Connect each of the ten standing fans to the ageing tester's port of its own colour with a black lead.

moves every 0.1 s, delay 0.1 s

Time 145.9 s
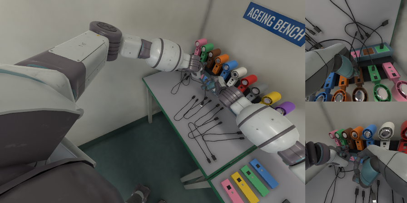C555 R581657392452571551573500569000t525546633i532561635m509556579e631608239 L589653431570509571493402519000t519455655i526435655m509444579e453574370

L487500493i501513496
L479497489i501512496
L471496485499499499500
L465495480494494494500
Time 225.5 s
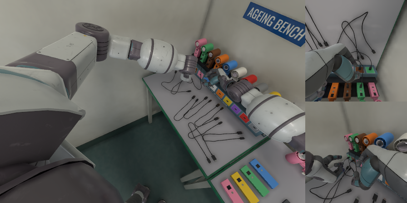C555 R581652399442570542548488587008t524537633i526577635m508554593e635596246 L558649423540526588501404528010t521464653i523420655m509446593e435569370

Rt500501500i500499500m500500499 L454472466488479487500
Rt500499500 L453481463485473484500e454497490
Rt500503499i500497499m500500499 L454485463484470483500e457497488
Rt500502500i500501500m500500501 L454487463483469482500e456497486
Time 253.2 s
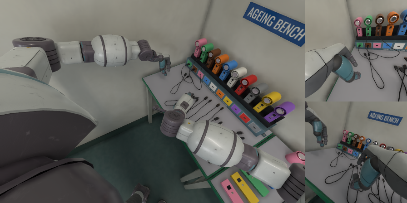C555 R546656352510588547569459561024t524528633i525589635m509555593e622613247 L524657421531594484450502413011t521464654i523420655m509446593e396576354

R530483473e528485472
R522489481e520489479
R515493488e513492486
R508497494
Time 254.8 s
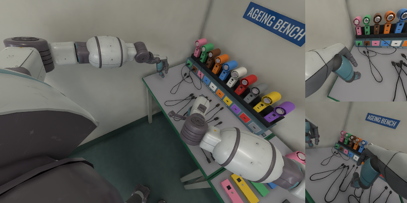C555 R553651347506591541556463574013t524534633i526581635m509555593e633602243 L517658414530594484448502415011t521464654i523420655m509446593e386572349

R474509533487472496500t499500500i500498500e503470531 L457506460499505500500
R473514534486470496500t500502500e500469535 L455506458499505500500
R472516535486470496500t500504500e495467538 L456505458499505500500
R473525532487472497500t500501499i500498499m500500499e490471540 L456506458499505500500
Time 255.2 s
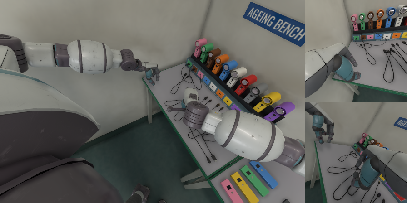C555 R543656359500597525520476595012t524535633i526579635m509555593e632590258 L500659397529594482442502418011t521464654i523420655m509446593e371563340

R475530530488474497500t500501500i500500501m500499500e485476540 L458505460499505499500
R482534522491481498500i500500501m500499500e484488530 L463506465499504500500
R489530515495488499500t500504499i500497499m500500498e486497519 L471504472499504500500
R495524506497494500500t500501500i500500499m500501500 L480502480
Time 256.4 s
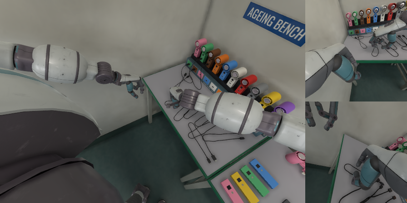C555 R532674370498600509485491598009t524537633i526579635m509554593e624586271 L479662377528594479436502423011t521464654i523420655m509446593e359550329

R499517501
R498531501e490517500
R498531501
R499520501
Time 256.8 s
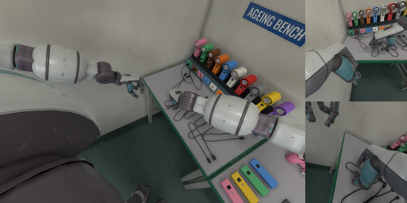C555 R532683370499600508485492599009t524537633i526579635m509554593e621591271 L479662377528594479436501423011t521464654i523420655m509446593e359550329

R500511501
R501508500
R501507500t500502501i500499500
Rt500504501i500495500
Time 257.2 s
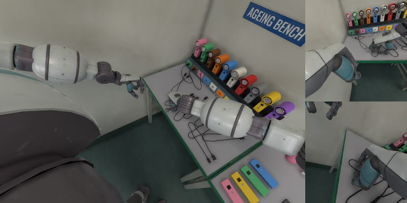C555 R532686371498600508485491598008t524538632i526579635m509554593e620593271 L479662377528594479436502423011t521464654i523420655m509446593e359550330

hold
Ri501495500
Ri501496500
Ri501496501
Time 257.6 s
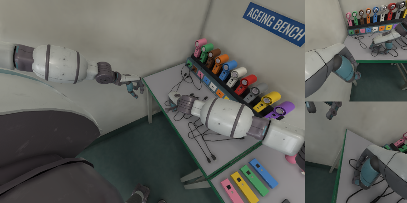C555 R532686371498600508485492598003t524540632i527573635m509554593e620593271 L479662377528594479436502423011t521464654i523420655m509446593e359550330

Rt500502502i500496501
Rt501503501i500496500
Ri500495500
Rt501504501
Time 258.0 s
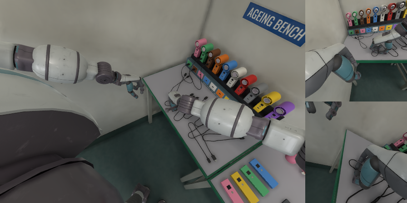C555 R532686371498600508485491598000t524543632i527568635m509554593e620593271 L479662377528594479436502423011t521464654i523420655m509446593e359550330

Ri500497501
Rt500503501
R501506500500500499500t500504501
hold
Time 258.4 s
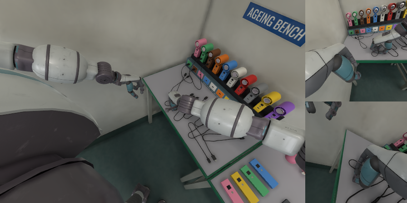C555 R532686371498600509485491598000t524546633i528566635m509554593e620593271 L479662377528594479436502423011t521464654i523420655m509446593e359550329

R501506499t500504501i500497500
Rt500504501i500496500
hold
Rt500501499i500498499
Rt501505497i501494497m500500498
Rt502509495i502491495m500499496
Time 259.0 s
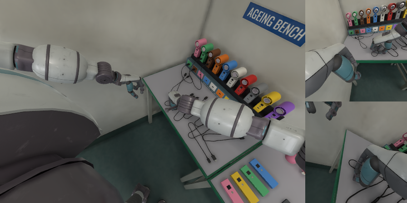C555 R532686371498600509485491598000t524548633i528566635m509554592e620593271 L479662377528594479436502423011t521464654i523420655m509446593e359550329

Ri502490495
Rt501510496m500500496
Rm500500496
Rm500500496
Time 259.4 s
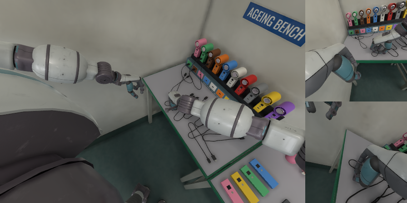C555 R532686371499600509485491598000t524549633i528565635m509554587e620593271 L479662377528594479436502423011t521464654i523420655m509446593e359550329

Rm500500496
Rm500500496
R501502499m500500496
R501497499m500501497
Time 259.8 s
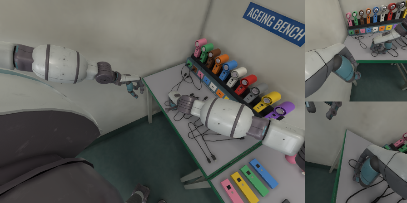C555 R532686371499600509485491598000t524549633i528565635m509554582e620593271 L479662377528594479436502423011t521464654i523420655m509446593e359550329

R501491499m500501498
R501484500m500502498e505489502
R500477501500501501500e506486502
R501471502501503502500e508487500
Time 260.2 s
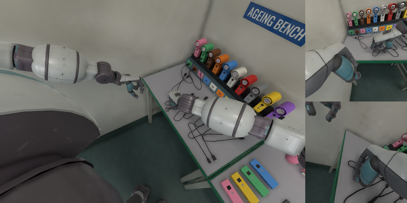C555 R532681370499600509485491598000t524549633i528565636m509556579e622589271 L479662377528594479436502423011t521464654i523420655m509446593e359550329

R505463505502509505500e510492493
R510458507504515509500e512499487 L501501501
R515456512506521512500e510507482 L510500505500501500500
R516461513507525515500e506517480 L520500511500503500500
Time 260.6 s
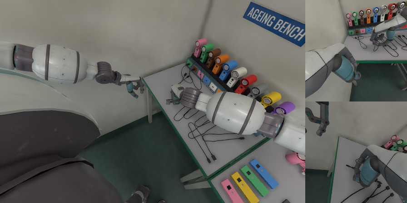C556 R535665373492599514501486599000t524549633i528565636m509556578e627588266 L479662377528594479436502423011t521464654i523420655m509446593e360551330

R518467515508527516500e501523481 L531499519500505500500
R518472515508528516500e496526483 L538500525500506500500
R517477516508528516500e492527486 L545499529500507500500
R517478515509528516500e488527490 L549498532500508500500
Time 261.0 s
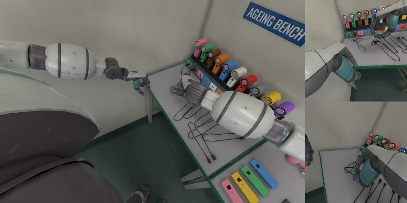C555 R541651380478593529541482589000t524549633i528565636m509556578e626597260 L492662385526594477430502428011t521464654i523420655m509446593e369560338

R516478515509528516500e485526493 L551498533501508501500
R516476515509528516500e483524497 L552499533501508500500
R516470515508528515500e481520503 L552498533501508500500e548521528
R515465514508528515500e479517508 L551499532500508500500e550520527
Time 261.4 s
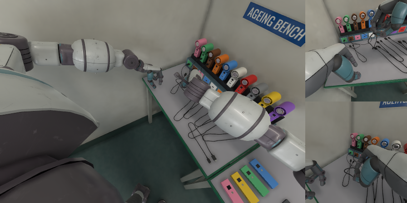C555 R548641387472583549575486565000t524549633i528565636m509556578e620607258 L513661399523594474422502437011t521464654i523420655m509446593e387571350

R512457514507525514500e480510513 L550498532501507500500e552519524
R510452512507521512500e483503517 L548499531501507500500e552518521
R507454509505515508500e488497518 L542499527501506500500
R503462505502509504500e493494515 L534500521501505500500
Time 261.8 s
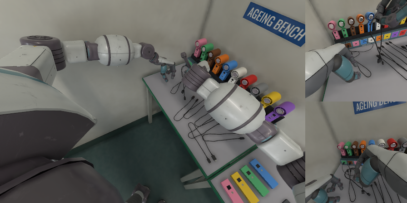C556 R553622392476572565593498537000t524549633i528565636m509556578e614608263 L533660411520594471416501446011t521464654i523420655m509446593e408578359

R501471502501504502500e497492512 L524499515501503500500
R499480501 L516499510501502500500
R500492500500501500500 L507500504
hold
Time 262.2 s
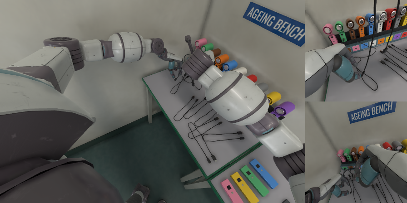C555 R553612393478571567595500532000t524549633i528565636m509556578e613606267 L542660417519594470413501450011t521464654i523420655m509446593e417580362

L500499501
hold
hold
hold
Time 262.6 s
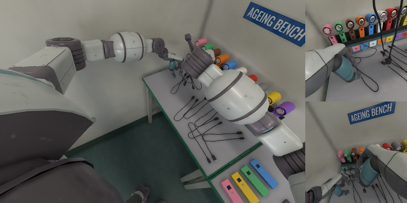C555 R554611393478571567595500531000t524549633i528565636m509556578e613606267 L542660417519594471414502450011t521464654i523420655m509446593e417580362

hold
hold
hold
hold
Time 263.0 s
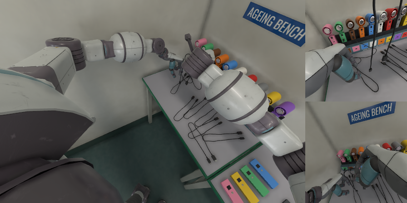C555 R554611393478571567595500531000t524549633i528565636m509556578e613606267 L542660417519594471414502450011t521464654i523420655m509446593e417580362

hold
hold
hold
hold
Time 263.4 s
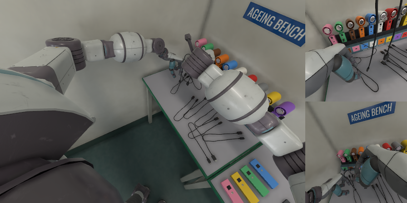C555 R554611393478571567595500531000t524549633i528565636m509556578e613606267 L542660417519594471414502450011t521464654i523420655m509446593e417580362

hold
hold
hold
hold
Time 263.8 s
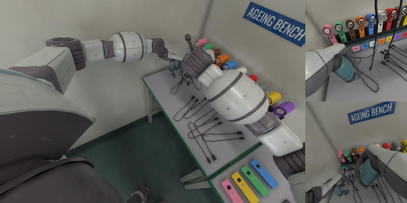C555 R554611393478571567595500531000t524549633i528565636m509556578e613606267 L542660417519594471414502450011t521464654i523420655m509446593e417580362

hold
hold
hold
hold
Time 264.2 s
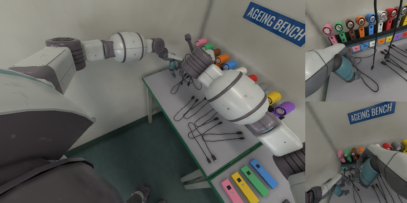C555 R554611393478571567595500531000t524549633i528565636m509556578e613606267 L542660417519594471414502450011t521464654i523420655m509446593e417580362

hold
hold
hold
hold
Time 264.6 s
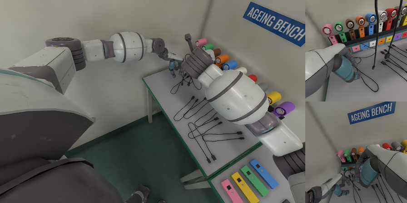C555 R554611393478571567595500531000t524549633i528565636m509556578e613606267 L542660417519594471414502450011t521464654i523420655m509446593e417580362

hold
hold
hold
hold
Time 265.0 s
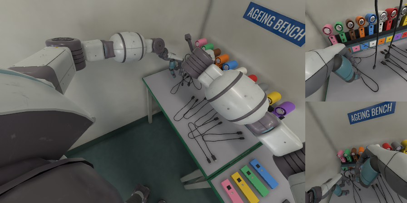C555 R554611393478571567595500531000t524549633i528565636m509556578e613606267 L542660417519594471414502450011t521464654i523420655m509446593e417580362

hold
hold
hold
L496499497499495499500
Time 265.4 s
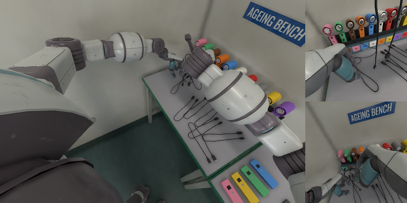C555 R554611393478571567595500531000t524549633i528565636m509556578e613606267 L542660417519594471414502450011t521464654i523420655m509446593e417580362

L492499494498490497500
L487498492497484495500
L486498489496481494500
L485498487496478494500e467497486
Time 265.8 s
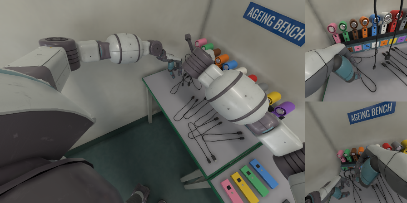C555 R554612393478571567595500531000t524549633i528565636m509556578e613606267 L539659415528592472423504436011t521464654i523420655m509446593e407578359

L486498484496477493500e467508481
L490496483496477493500e470519477
L495496480495478493500e476524477
L508496481497483494500
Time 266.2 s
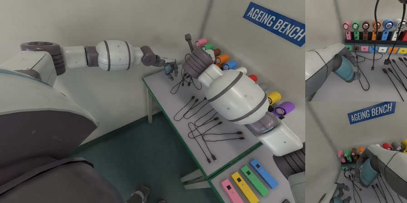C555 R554612393478571567595500531000t524549633i528565636m509556578e613606267 L535658409544587478447505415011t521464654i523420655m509446593e395584350

L524501482499491497500
L533508484
L530513486
L521514489
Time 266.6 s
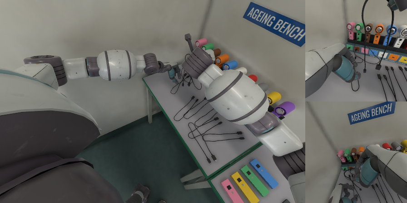C555 R553611393478571567595500531000t524549633i528565636m509556578e613606267 L544659402550585482457505410011t521464654i523420655m509446593e400593348

L513511492
L505507494
L499504493
L496502493
